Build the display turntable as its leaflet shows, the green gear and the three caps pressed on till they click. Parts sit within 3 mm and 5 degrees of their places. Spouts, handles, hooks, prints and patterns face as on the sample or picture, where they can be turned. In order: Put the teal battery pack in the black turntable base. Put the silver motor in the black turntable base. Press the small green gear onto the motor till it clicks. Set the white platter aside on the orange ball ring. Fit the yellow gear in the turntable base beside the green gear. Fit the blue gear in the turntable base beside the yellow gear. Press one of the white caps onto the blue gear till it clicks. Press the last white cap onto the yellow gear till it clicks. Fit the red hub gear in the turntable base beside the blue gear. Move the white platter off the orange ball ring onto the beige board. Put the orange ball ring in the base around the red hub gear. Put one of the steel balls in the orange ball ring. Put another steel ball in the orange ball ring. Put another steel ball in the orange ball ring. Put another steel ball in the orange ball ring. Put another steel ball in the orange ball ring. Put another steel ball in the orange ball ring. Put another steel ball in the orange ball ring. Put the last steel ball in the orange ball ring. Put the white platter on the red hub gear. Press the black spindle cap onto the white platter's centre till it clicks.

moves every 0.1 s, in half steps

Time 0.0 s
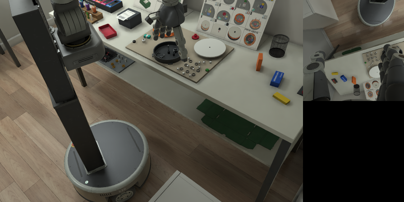C546 R502654479500600500457500590153t500408676i530590678m500590678r470590678e413550502

hold
Ri500503499r500503499
Ri500513494r500513494
Ri500520490r500520490
Ri500528482r500528482
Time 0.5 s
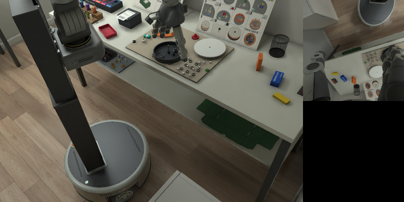C546 R502654479500600500457500590153t500408676i530601674m500590678r470601674e413550502

Ri500522485r500522485
Ri500515489r500515489
Ri500507494r500507494
hold
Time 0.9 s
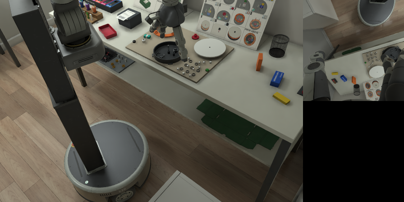C546 R503654479500600500457500590153t500407676i530623659m500590678r470623659e413550502

Ri500501499r500501499
R500500506500504500500
R500500517500510500500i500503497r500503497
R499502537500522500500i500504496r500504496
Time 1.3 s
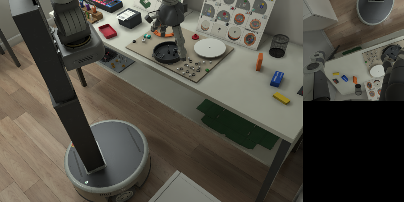C546 R502655481500600500460500592153t500407676i530622660m500590678r470622660e413550502

R498504559500536500500
R496508581500550500500
R496510598500560500500
R496514606500564500500
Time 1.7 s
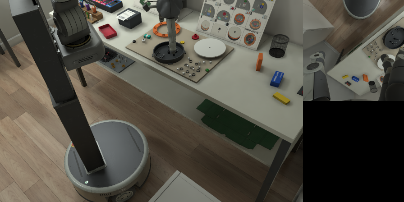C546 R502657501500600499502501600153t500407676i530621660m500590678r470621660e412548509

R496516606500566500500
R497518602501564499500
R497518599501562499500
R495518599503562500500
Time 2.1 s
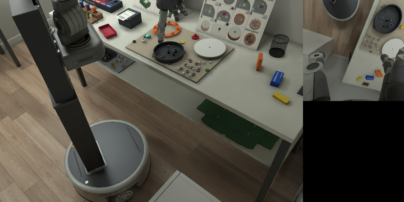C546 R501661523500600499549501587153t500407676i530621660m500590678r470621660e412548515

R496520600503562500500
R497522599501562499500
R497522596500560500500
R496522595501558501500e534508501
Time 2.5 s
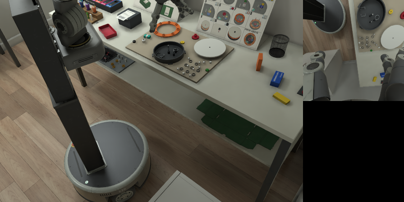C546 R500665542500600499580501560153t500407676i530621660m500590678r470621660e417549517

R497524596503560500500e538510502
R499526595501560499500e538512511
R497526596501558499500e541514519
R496526595501560499500e542514524
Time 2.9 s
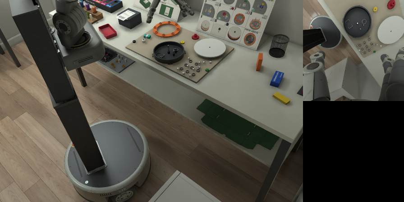C546 R499671566499600500599501513153t500407676i530621660m500590678r470621660e427552519

R496526592501558499500e543516528
R498524582501552499500
R497520569501542499500
R497514547501528499500
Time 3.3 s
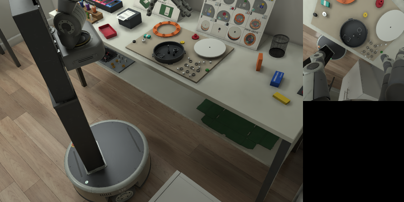C546 R499676582500600500598500479153t500407676i530621660m500590678r470621660e436555526

R498508524501516499500
R500502508501508499500
hold
hold
hold
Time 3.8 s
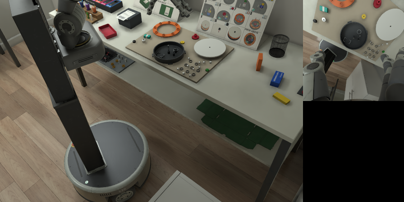C546 R498677585500600500596500472153t500407676i530621660m500590678r470621660e437556528

R500502500500502500500t500507500i500504497m500494500r500504497
R500504503500508500500t500512500m500488500
R497514508500518500500t500511500m500489500
R496528510500526500500t500510499m500490499
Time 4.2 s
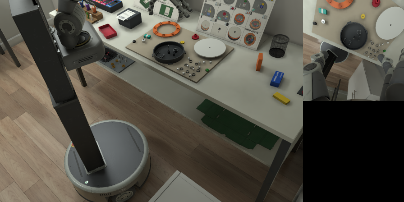C546 R498678586500600500594500465139t500418677i530624657m500579679r470624657e437556529

R493548513500534500500t500508499m500489499
R494564517500540500500t500507500m500489500
R492580518500542500500t500506500m500488500
R493588515500542500500t500507500m500487500e543532528
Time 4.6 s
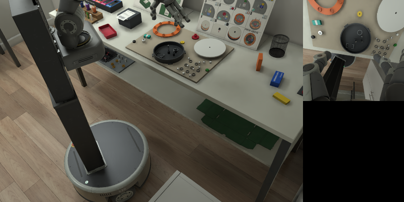C546 R497692589500600500579500439118t500426676i530625657m500567678r470625657e444561534

R493584513501536499500t500507500m500488500e540532528
R494572511501530499500t500508499m500488500e532528528
R496550510501520499500t500508499m500488500e522520523
R497530506500512497500t500509500m500488496e512512513
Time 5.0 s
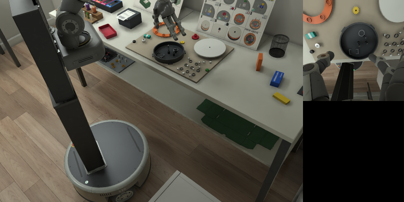C546 R495708592499600500564500423095t500434676i530625657m500552678r470625657e452567540

R499514499t500509500m500488490e506506506
Rt500510500m500487484e500500503
R500498500500500500500t500510500m500488486
Rt500510500m500489491
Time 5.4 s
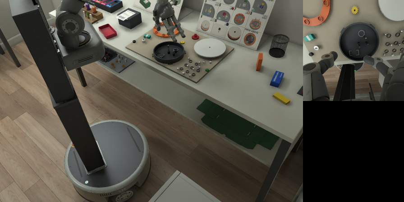C546 R495710592500600500561500421068t500444676i530625657m500535663r470625657e452568541

R500500500t500511494m500490497
Rt500512489m500494499
Rt500512485m500495500
Rt500513486m500497500
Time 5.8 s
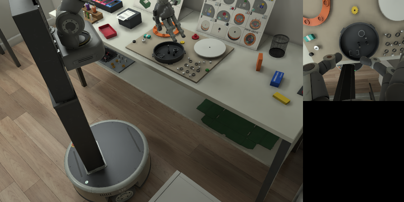C546 R495710592500600500561500421044t500459667i530625657m500526660r470625657e453568541

Rt500510491
Rt500508496
Rt500505499
Rt500505501
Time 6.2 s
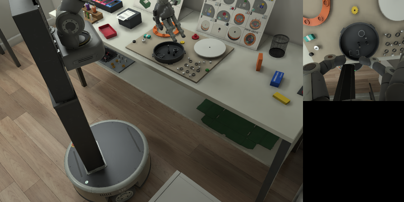C546 R495710592500600500561500421031t500470657i530625657m500524660r470625657e453568541

R499500501m500499500
R496500507500506500500
R488500517500512500500t500501499i500499501m500497499r500499501
R478502532499524499500t500504498i500494505m500493497r500494505
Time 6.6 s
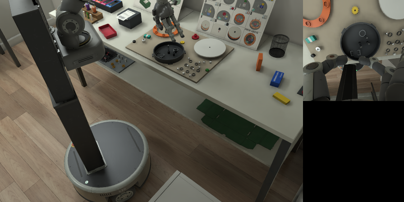C546 R494710594500600500558500418027t500473658i530625657m500523660r470625657e452568542

R466506549499538499500t500501500i500500499m500501500r500500499
R456518567496550498500i500501499r500501499
R450530578496558498500
R445546585496562498500m500502501
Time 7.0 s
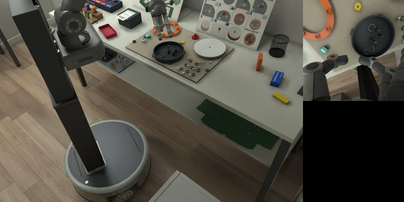C546 R485714607501600497525497403026t500474658i530624657m500523660r470624657e448570556

R443560585494562500500e491544592
R444568583494562500500e491554592
R447568581496562498500
R451560571497554500500e472550584
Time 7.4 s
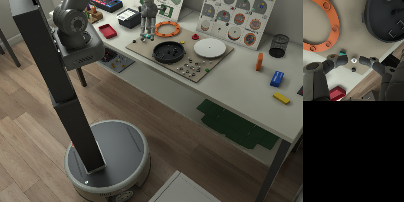C546 R473728626498600493477493403026t500474658i530625657m500524660r470625657e445581577

R459550558499544501500e464542575
R472534540500532500500e467530553
R484520526500520500500e478518532
R493508510500508500500e491508514
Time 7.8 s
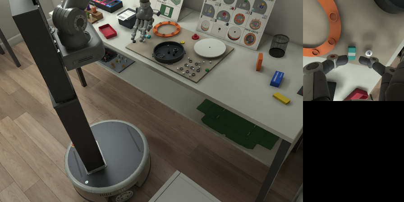C546 R466736636496600492453491412026t500474658i530625657m500524660r470625657e439589589

R500502503
hold
hold
R499508499
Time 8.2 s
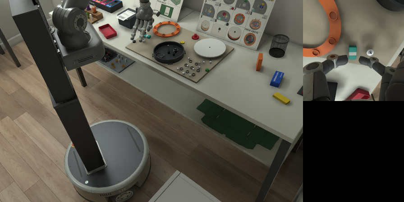C546 R466737636496600492452491413026t500474658i530625657m500524660r470625657e439589590

R501518499e496512510
R501524499e494516514
R500522500e494514514
R500516500e494510511
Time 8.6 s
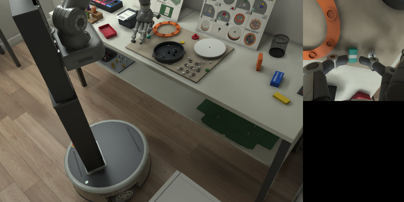C546 R466741636496600492452491413026t500474658i530625657m500524660r470625657e438592593

R501510499e493506510
hold
hold
R500500500
hold
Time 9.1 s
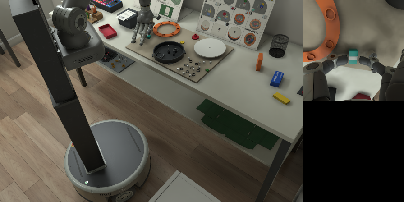C546 R466742636496600492452491413026t500474658i530625657m500524660r470625657e437593594

Rt500505500m500496500
Rm500495500
Rt500505500m500495500
Rt500504500m500495500
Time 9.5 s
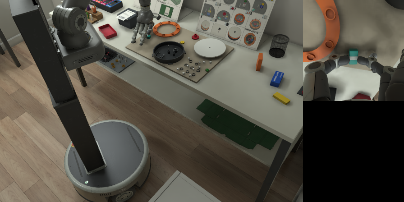C546 R466742636496600492452491413017t500479658i530625657m500519660r470625657e437593594

Rm500495500
Rt500499500m500498499
Rt500501498i500496504m500494496r500496504
Rt500503497i500493506m500491495r500493506
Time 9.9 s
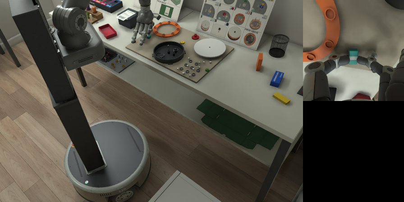C546 R466742636496600492452491413017t500478658i530624657m500518660r470624657e437593594

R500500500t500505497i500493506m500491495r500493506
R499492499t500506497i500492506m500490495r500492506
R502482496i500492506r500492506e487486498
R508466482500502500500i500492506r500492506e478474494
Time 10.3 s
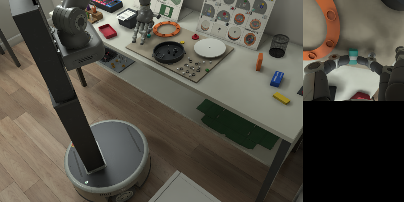C546 R466740635496600492452491413017t500478658i530614666m500518660r470614666e436591594

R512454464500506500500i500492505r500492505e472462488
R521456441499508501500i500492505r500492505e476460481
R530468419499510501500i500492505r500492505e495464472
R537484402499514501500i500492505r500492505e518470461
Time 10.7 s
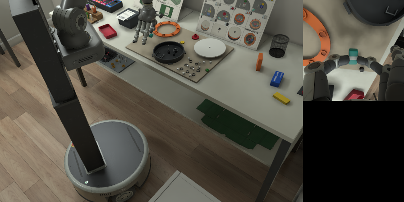C546 R471732623495600492448491415017t500478658i530605671m500518660r470605671e432583589

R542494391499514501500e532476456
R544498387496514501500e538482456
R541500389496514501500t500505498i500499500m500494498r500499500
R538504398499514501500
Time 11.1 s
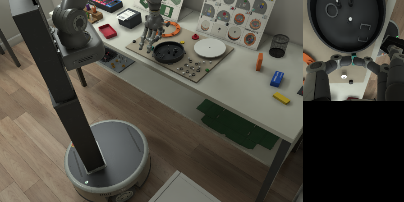C546 R481731596493599491438489423001t500484655i530599675m500508655r470599675e440578579

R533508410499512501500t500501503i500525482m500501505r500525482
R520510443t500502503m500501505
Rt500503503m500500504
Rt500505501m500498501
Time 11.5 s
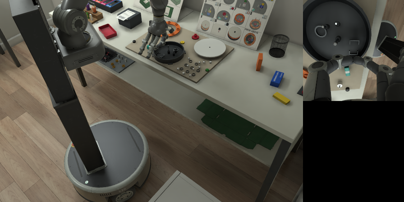C546 R484733586492599492435488425000t500486658i530623658m500509660r470623658e445578574

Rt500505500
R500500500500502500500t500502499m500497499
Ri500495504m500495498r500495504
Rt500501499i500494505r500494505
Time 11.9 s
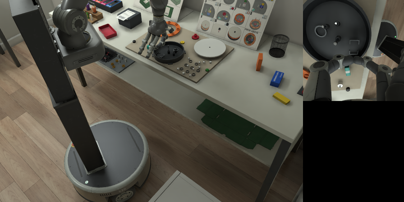C546 R484733586492599491434488426000t500488658i530623658m500508661r470623658e445578574

R497500503t500501499m500497498
R494500506501498499500t500495499i500500501m500505499r500500501
R488500514501496499500t500488500i500504497m500514500r500504497
R478498526503494497500t500486501i500505495m500516500r500506495
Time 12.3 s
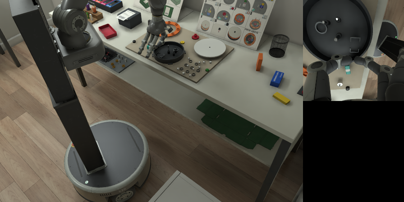C546 R483733589493599492435490424010t500482658i530622660m500515660r470622660e444578575

R469500537504490496500t500489501
R463502546504488496500t500494500m500507500
R462504547504488496500i500502499r500501499
R468508542504490496500i500501500
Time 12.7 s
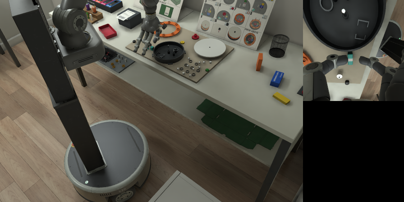C546 R476733597496600495441494419027t500474658i530625656m500524660r470625657e438577578

R475510532504492496500
R484510521
R491508511503498500500
R496504504
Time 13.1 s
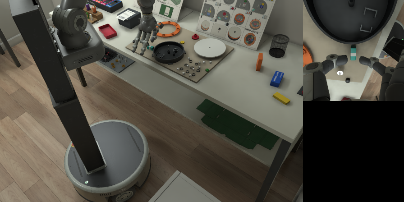C546 R472736602498600497444496417028t500473658i530625657m500525660r470625657e437578581

hold
hold
R500510500500498500500
R501520501
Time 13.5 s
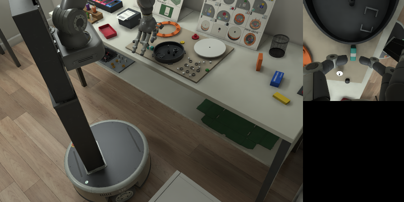C546 R471736602498600497445497417028t500473658i530625657m500525660r470625657e437578581

R501528501
R501528501
R501524501
R503518503
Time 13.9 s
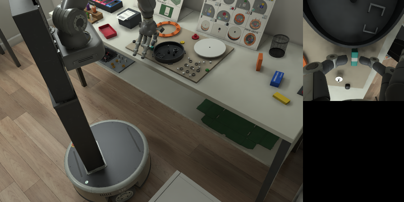C546 R472743603498600497445497416028t500473658i530625657m500525660r470625657e440583583

R501510504
R501502504
R503496506
R506492506
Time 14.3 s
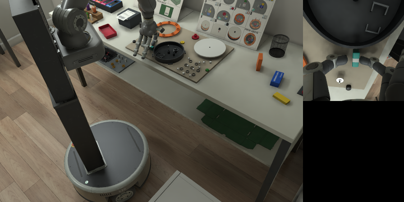C546 R472743604498600497445497416028t500473658i530625657m500525660r470625657e440584584

R507490507
R505490509
R507490510
R507490510
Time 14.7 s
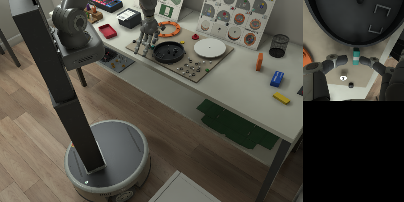C546 R474741606498600497445497416028t500473658i530625657m500525660r470625657e439583584

R508490512
R510490513e501500499
R504488507497500503500e499498499
R499486499494500503500e493496501
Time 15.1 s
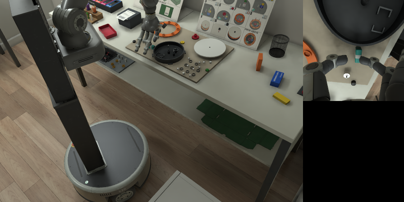C546 R475739608497600496445495417028t500473658i530625657m500525660r470625657e439583584

R496484493494500503500e490494501
R493488490496500504500
R496494493497500503500
R499498496
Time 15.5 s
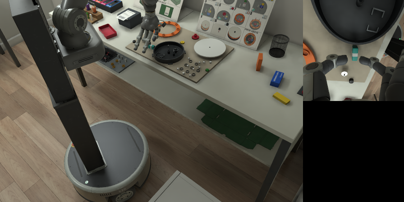C546 R474736606495600493445491417028t500473658i530625657m500525660r470625657e437581584

hold
hold
R497500494501496499500
R493502490501494499500
R488504484501496499500
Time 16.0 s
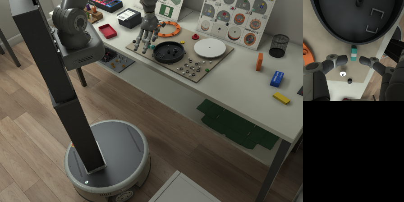C546 R474736606496600493447492416028t500473658i530625657m500525660r470625657e437581583

R486506480503500497500
R491508484
R495510489503500500500
R497512494
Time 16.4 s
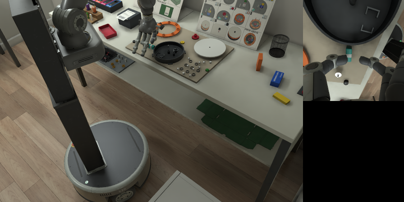C546 R471738602497600495447495415028t500473658i530625657m500525660r470625657e438580582

R500510497
R500506500
R500502503
R501502504
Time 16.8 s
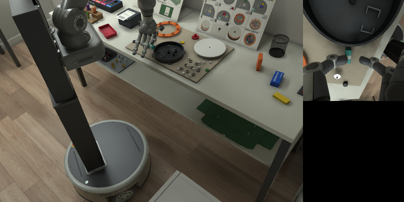C546 R471740602497600496447495415028t500473658i530625657m500525660r470625657e439581582

R503502506
R504502507
R505502509
R505504509
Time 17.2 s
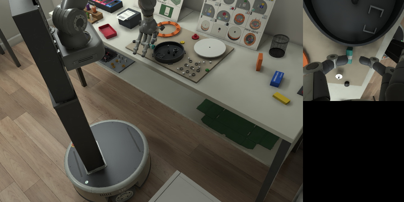C546 R472740603497600496447495415027t500474657i530625657m500525660r470625657e439581583

R504504507t500498501
R504506504
R504508504
R503510506
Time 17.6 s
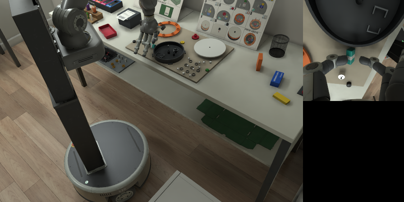C546 R473740605497600496447495415028t500474657i530625657m500525660r470625657e439582583

R503510506
R505506509497500500500
R507502510496500501500
R508502512497500503500t500501500
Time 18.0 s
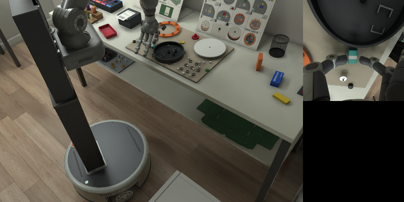C546 R474742607497600494448493415029t500473658i530625657m500525660r470625657e439585586

R508502509497500503500
R504502504
hold
hold
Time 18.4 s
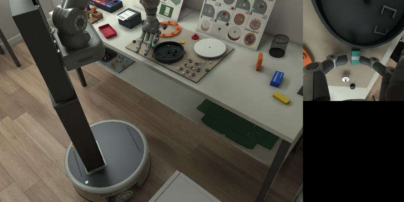C546 R475742608495600493448491415028t500473658i530625657m500525660r470625657e440586587

hold
R497500494
R493500490500498500500t500502499i500499501m500497499r500498502
R495500491t500502500i500500499m500498500r500500501
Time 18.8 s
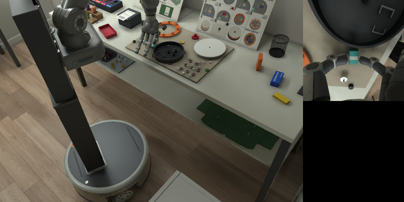C546 R474742607495600493448491415027t500474658i530624657m500524660r470624657e440586587

Rt500502499i500499501m500497499r500498501
Rt500504498i500496504m500494497r500496504
Rt500500499i500501500m500498500r500501499
Rt500503501i500501499m500497501
